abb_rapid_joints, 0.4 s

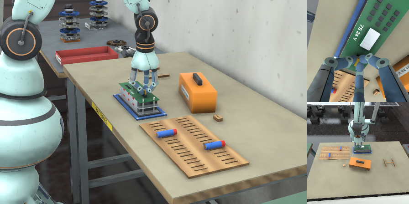R joints 9 17 128 11 27 -17, 363 -41 75, 3 6 -100, 100 -1 3, 0, tips 0 -9 144, 8 5 144, -1 6 141. Torso joints 290. Base. Camera -205 -1324 629, 39 83 -39, 91 -42 2
MoveAbsJ [8.7,17.3,128.0,10.5,27.2,-17.2], vmax, fine, tool0;
g_MoveTo 0.4;
Set_thumb [0.0,-9.3,143.7];
Set_index [7.7,5.3,143.8];
Set_middle [-1.4,5.8,141.3];
Set_torso [289.8];
Set_base [0.0,0.0,0.0];

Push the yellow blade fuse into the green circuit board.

MoveAbsJ [8.7,19.0,127.8,11.0,25.9,-17.9], vmax, fine, tool0;
g_MoveTo 38.5;
Set_thumb [0.0,20.0,121.4];
Set_index [-27.5,-16.0,108.2];
Set_middle [26.8,-15.4,109.0];
Set_torso [288.9];
Set_base [0.0,-0.1,0.0];
